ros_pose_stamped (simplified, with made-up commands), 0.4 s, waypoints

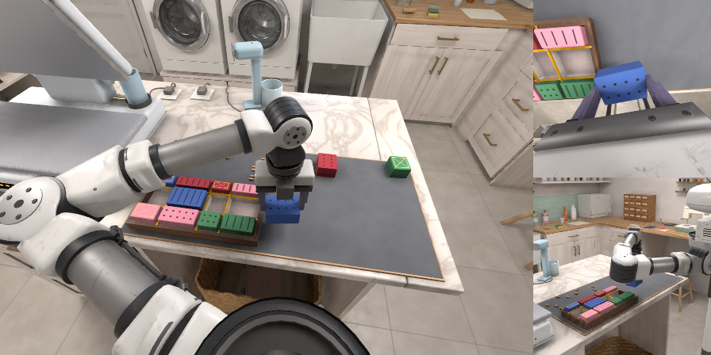R 575 26 987, 0 -1 -100, 16 -99 1, 77. Base. Head 9 49. Camera 247 12 1450, 65 10 -75, 15 -99 0
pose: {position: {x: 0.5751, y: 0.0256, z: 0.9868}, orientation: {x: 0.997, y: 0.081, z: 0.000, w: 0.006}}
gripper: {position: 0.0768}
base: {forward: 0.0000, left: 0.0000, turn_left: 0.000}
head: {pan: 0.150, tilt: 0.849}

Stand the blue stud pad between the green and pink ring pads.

pose: {position: {x: 0.5977, y: 0.1162, z: 0.9849}, orientation: {x: 1.000, y: 0.003, z: 0.000, w: 0.004}}
gripper: {position: 0.0669}
base: {forward: 0.0001, left: 0.0000, turn_left: 0.000}
